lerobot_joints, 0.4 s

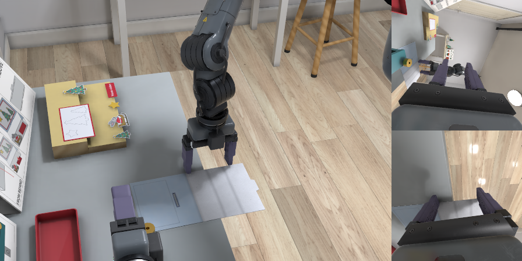R joints 60 71 -109 111 -45 -25 26, 289 -376 12, 3 0 -100, -100 -9 -3, 90. L joints 58 29 -93 78 2 41 -32, 512 -80 242, -1 -100 0, 0 0 100, 41. Torso joints 698. Camera 550 529 911, -19 -74 -65, -97 23 2
{"right_j1.pos": 59.5, "right_j2.pos": 71.3, "right_j3.pos": -109.2, "right_j4.pos": 111.2, "right_j5.pos": -44.6, "right_j6.pos": -25.4, "right_j7.pos": 25.6, "right_grip.pos": 96, "left_j1.pos": 57.5, "left_j2.pos": 28.8, "left_j3.pos": -92.6, "left_j4.pos": 78.1, "left_j5.pos": 2.4, "left_j6.pos": 41.0, "left_j7.pos": -32.3, "left_grip.pos": 43, "t1.pos": 698.2}

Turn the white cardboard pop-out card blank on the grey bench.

{"right_j1.pos": 58.6, "right_j2.pos": 70.6, "right_j3.pos": -109.7, "right_j4.pos": 113.3, "right_j5.pos": -45.2, "right_j6.pos": -27.1, "right_j7.pos": 39.3, "right_grip.pos": 96, "left_j1.pos": 57.5, "left_j2.pos": 28.9, "left_j3.pos": -92.6, "left_j4.pos": 78.4, "left_j5.pos": 2.4, "left_j6.pos": 40.9, "left_j7.pos": -32.3, "left_grip.pos": 43, "t1.pos": 697.5}
